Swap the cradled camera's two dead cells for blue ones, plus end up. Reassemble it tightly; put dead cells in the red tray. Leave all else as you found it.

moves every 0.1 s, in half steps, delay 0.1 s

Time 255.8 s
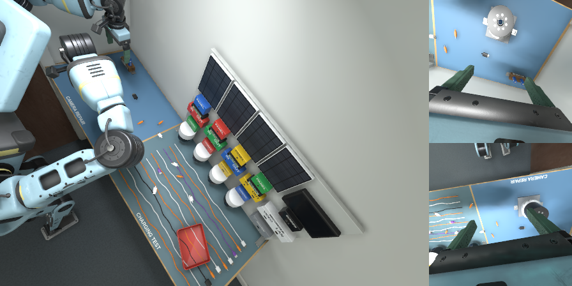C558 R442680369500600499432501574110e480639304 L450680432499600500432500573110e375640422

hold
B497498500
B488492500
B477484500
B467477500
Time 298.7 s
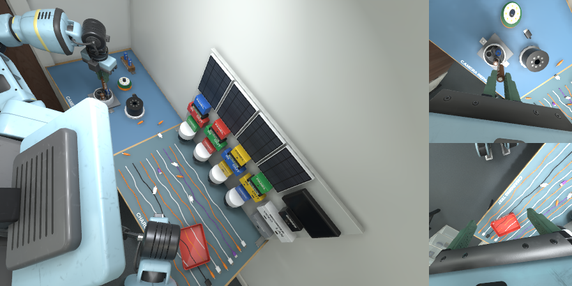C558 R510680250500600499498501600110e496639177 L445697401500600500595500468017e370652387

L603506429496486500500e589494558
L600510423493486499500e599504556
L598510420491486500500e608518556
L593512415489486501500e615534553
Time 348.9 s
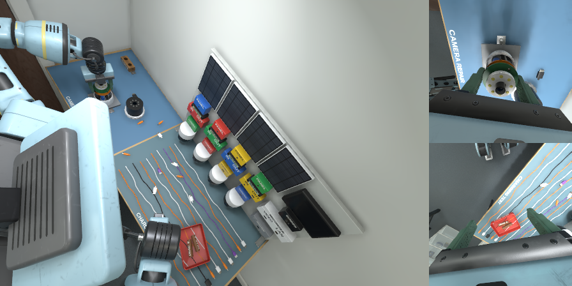C558 R510680250500600499498501600110e496638177 L434719408500600500588500547067e365647380

L500508500
L500508500
hold
hold
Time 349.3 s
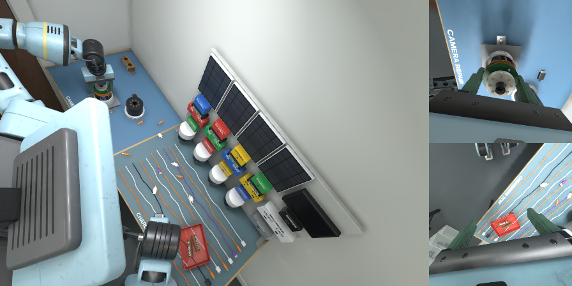C558 R510680250500600499498501600110e496638177 L434720408500600500588500547067e365647380

L500500500500500500517
hold
hold
hold
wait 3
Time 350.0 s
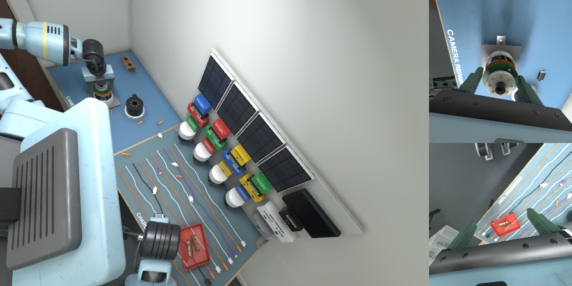C558 R510680250500600499498501600110e496638177 L434720408500600500588500547080e365647380

hold
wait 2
L500484500e496502497
L500462500e496498493
L500432500e496486488
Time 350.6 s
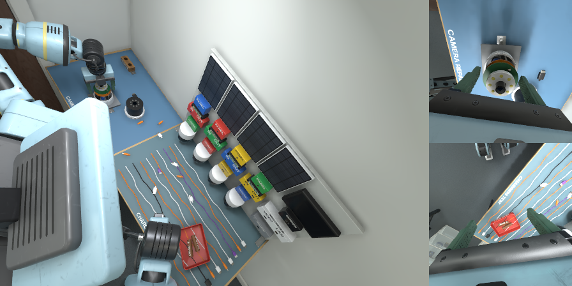C558 R510680250500600499498501600110e496639177 L435718408500600500588500547084e364647379

L506416499500498500508e498496496
L526428493500490500500e510518520
L553456488498482501500e532518540
L585484485498472501500e560502554
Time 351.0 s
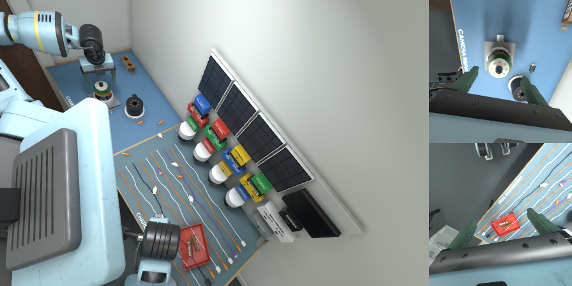C558 R510680250500600499498501600110e496639177 L438702408500600501586499551092e367648382

L609506479499462498500e584494562
L618520475499460498500e596498563
L610530477499462498500
L579548483499472498500
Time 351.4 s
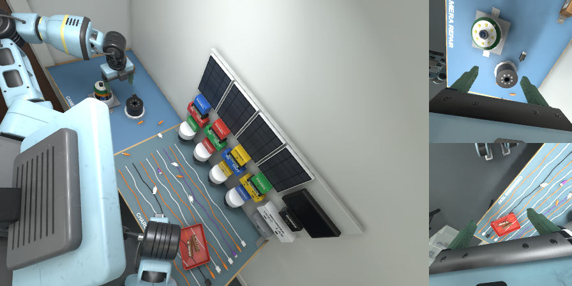C558 R510680250500600499498501600110e496639177 L461704403500600500569500572092e387647396

L547562491500482500500
L522552495
L508534498
L502516499
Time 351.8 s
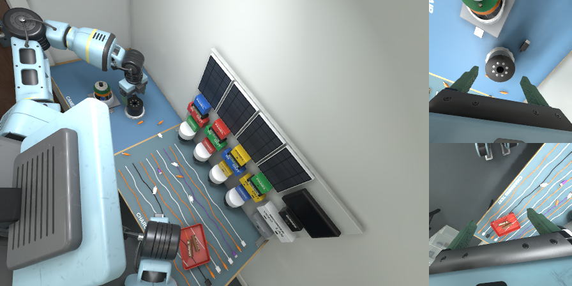C558 R510680250500600499498501600110e496639177 L471715401499600500560500580092e395650399

L498506501
hold
hold
hold
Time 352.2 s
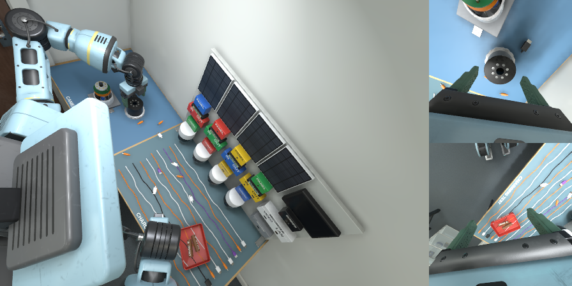C558 R510680250500600499498501600110e496639177 L471716401500600500561500580092e395650399

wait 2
L502512499
L501530497
L501550497
L500562500
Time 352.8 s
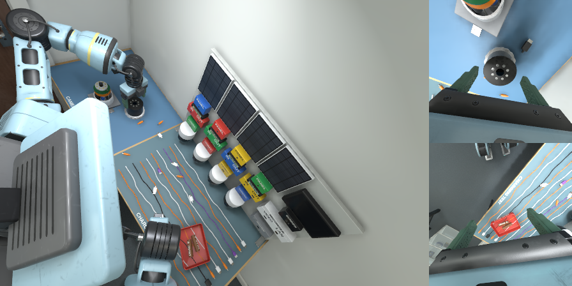C558 R510680250500600499498501600110e496639177 L471721401500600500560500580092e396650400

L500560500
L500552500
L500538500
L500524500
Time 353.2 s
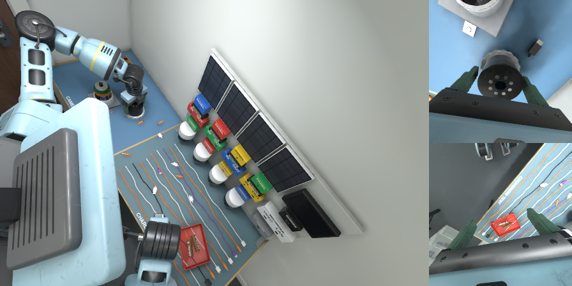C558 R510680250500600499498501600110e496639177 L471733401499600500561500580092e399652401

hold
L500502500
L500500500500500500472
hold
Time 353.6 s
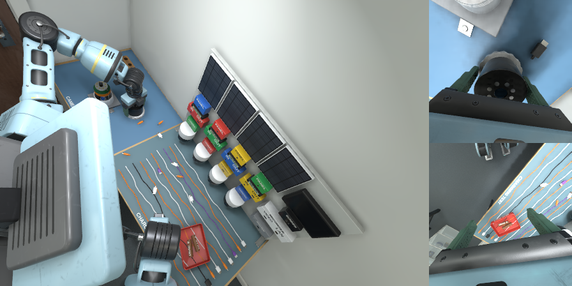C558 R510680250500600499498501600110e496639177 L471735401500600500560500580092e399652401

hold
hold
hold
hold
L500490500
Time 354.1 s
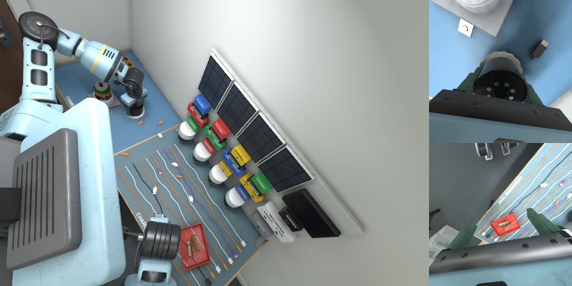C558 R510680250500600499498501600110e496639177 L471735401499600500560500580077e399652401

L500476500
L500456500
L500440500
L500416500e477492491
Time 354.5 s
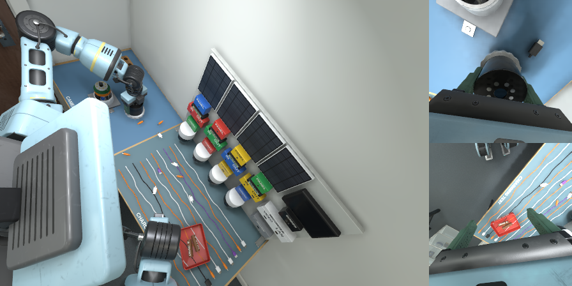C558 R510680250500600499498501600110e496639177 L471728401500600500560500580076e397650400

L500396500e479492491
L500388500500498500500e484488490
L496390500e489488492
L479408504500500500500e480486488
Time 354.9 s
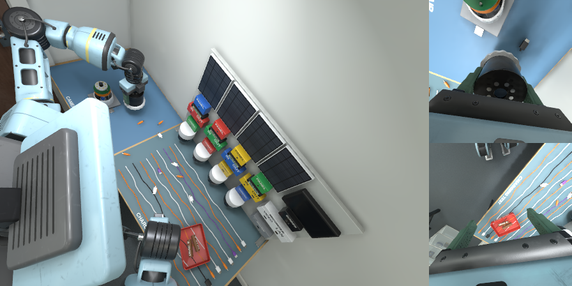C558 R510680250500600499498501600110e496639177 L471709401500600500560500580076e394648398

L457432509e461482477
L427460516500502500500e436484464
L402484520e416492451
L392496522
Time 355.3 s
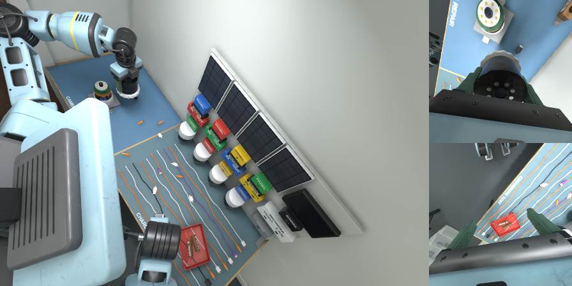C558 R510680250499600499498501600110e496639177 L459693403500600500561500579076e380645390

L396500521
L413510516501502502500
L435522514e455516465
L463538510e474520484
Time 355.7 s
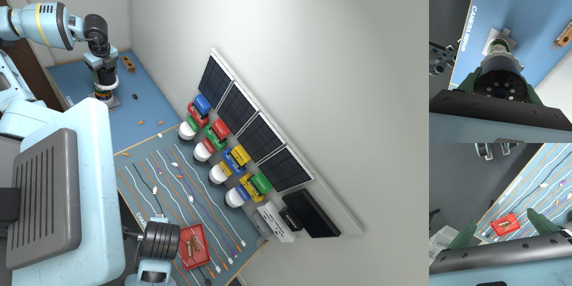C558 R510680250500600499498501600110e496639177 L438695407501600500561499579076e365646379

L484548504e488516495
L496542502e496510500
L500526500e499508503
L500512500
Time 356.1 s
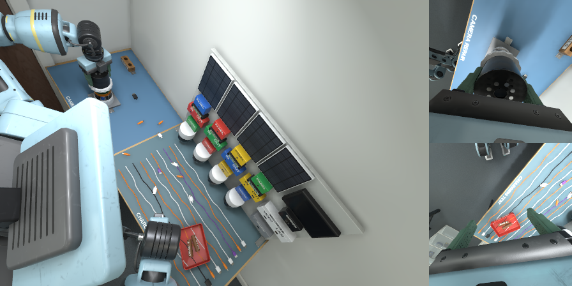C558 R510680250500600499498501600110e496638177 L435704408500600500562500579076e363649379

L500504500
hold
hold
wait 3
L500510500
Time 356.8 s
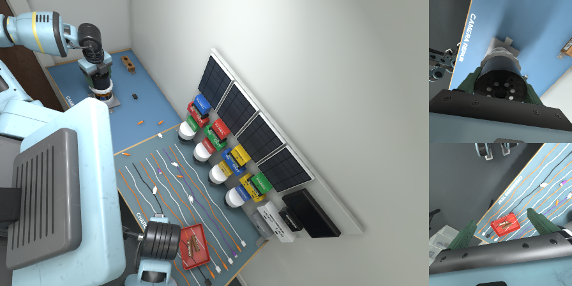C558 R510680250500600499498501600110e496638177 L435705408500600501562499579076e363649379

L500522500
L498534501
L498542501
L500544500
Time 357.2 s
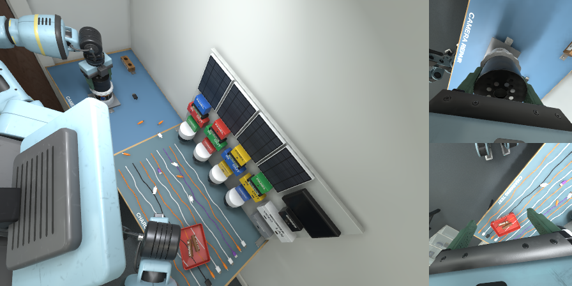C558 R510680250500600499498501600110e496638177 L434710408500600500561500579076e363651380

L500544500e501514506
L500538500e501516506
L500530500
L500524500
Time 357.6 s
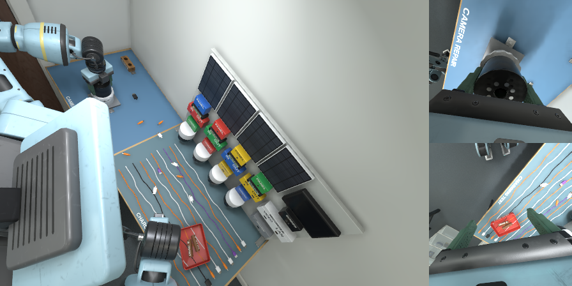C558 R510680250500600499498501600110e496639177 L434719408500600500561500579076e363653381

L500518500
L500512500
L500508500
hold
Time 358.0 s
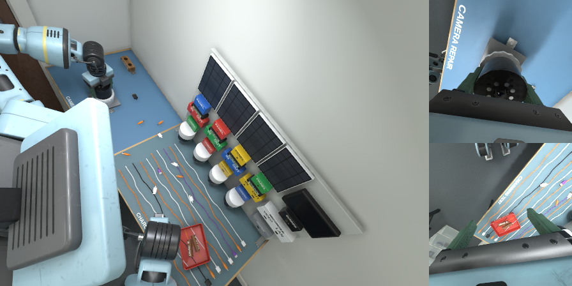C558 R510680250500600499498501600110e496639177 L434723409500600501561499579076e364653381

hold
hold
L500500500
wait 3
L500500500500500500529
hold
hold
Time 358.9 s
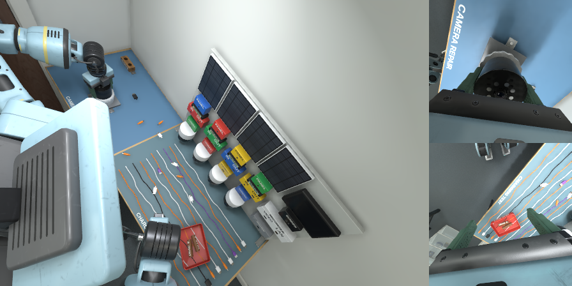C558 R510680250500600499498501600110e496639177 L434723409500600500561500579084e364653381

hold
hold
hold
L500504500
L500514500
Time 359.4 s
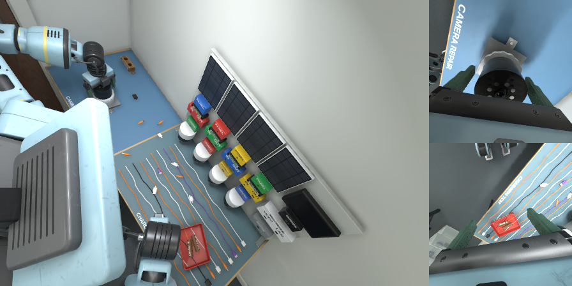C558 R510680250500600499498501600110e496639177 L434723409500600501561500579105e364653381

L500520500
L500520500
L500514500
hold
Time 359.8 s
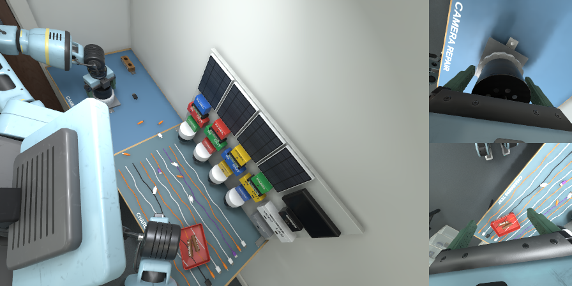C558 R510680250500600499498501600110e496639177 L434727409500600500561500579105e364654382

hold
L500500500500500500477
hold
hold
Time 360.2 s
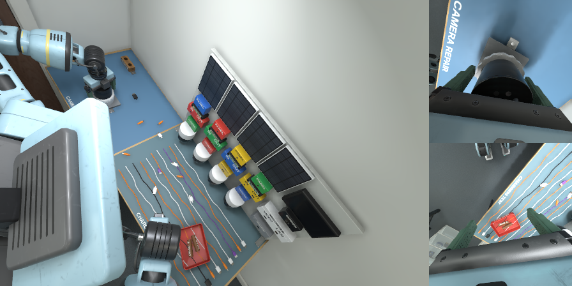C558 R510680250500600499498501600110e496639177 L434727408500600500561500579094e364654382

hold
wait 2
L500500500500530500500
L500500500500562500500e498512501
L500502500501586502500
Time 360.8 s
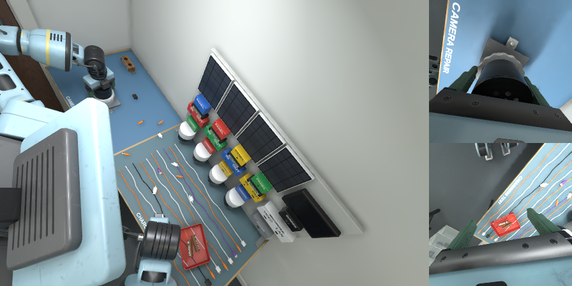C558 R510680250500600499498501600110e496639177 L434727408500600500573500568094e364655382

L500502500501602502500e499514503
L500502500501608502500
L500502500499610503500e499512503
L500502500500610504500
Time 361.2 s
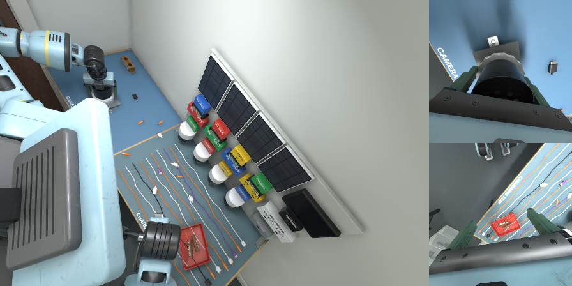C558 R510680250500600499498501600110e496639177 L435727408501600500600499499094e363657382

L500502500502610504500e499510503
L500502500502612504500e500514504
L500502500502610504500
L500502500503610505500e499506503
